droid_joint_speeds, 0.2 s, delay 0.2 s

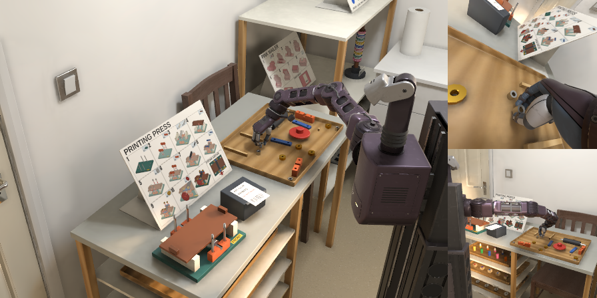R joints 96 85 -130 52 154 -57 -89, 372 -581 33, 0 0 -100, 87 50 -1, 10, tips 13 28 104, 20 51 105, 5 51 105, -8 33 50, -18 33 45. Torso joints 577. Base. Camera 459 1167 1153, 3 -84 -55, -100 -4 0

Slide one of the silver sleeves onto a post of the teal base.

[0.08, 0.01, 0.23, 0.82, -0.63, 0.28, 0.88, 1.00, 0.000, 0.000, 0.000, 0.000, 0.000, 0.000, 0.000, 0.000, 0.000, 0.000, 0.000, 0.000, 0.000, 0.000, 0.000, 0.000, 0.000, 0.000, 0.00]
